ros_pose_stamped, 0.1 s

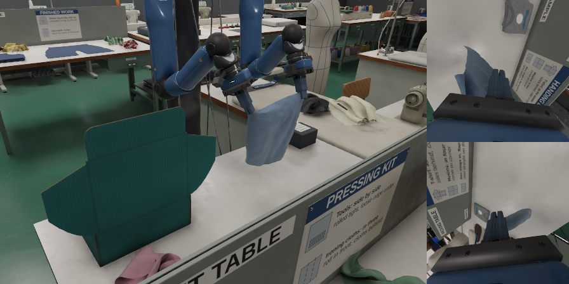R 454 -108 339, 42 29 -86, -73 -46 -51, 2. L 453 153 338, 44 -7 -90, 90 1 44, 2. Base. Camera 1158 -789 724, -70 54 -46, 60 80 3
right_pose: {position: {x: 0.4541, y: -0.1080, z: 0.3394}, orientation: {x: -0.845, y: 0.466, z: -0.120, w: 0.236}}
right_gripper: {position: 0.0017}
left_pose: {position: {x: 0.4528, y: 0.1532, z: 0.3377}, orientation: {x: 0.691, y: 0.685, z: 0.136, w: 0.183}}
left_gripper: {position: 0.0017}
base: {forward: 0.0000, left: 0.0000, turn_left: 0.000}

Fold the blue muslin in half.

right_pose: {position: {x: 0.4552, y: -0.1077, z: 0.3394}, orientation: {x: -0.845, y: 0.466, z: -0.120, w: 0.235}}
right_gripper: {position: 0.0000}
left_pose: {position: {x: 0.4539, y: 0.1537, z: 0.3365}, orientation: {x: 0.692, y: 0.685, z: 0.135, w: 0.184}}
left_gripper: {position: 0.0000}
base: {forward: 0.0000, left: -0.0001, turn_left: 0.000}
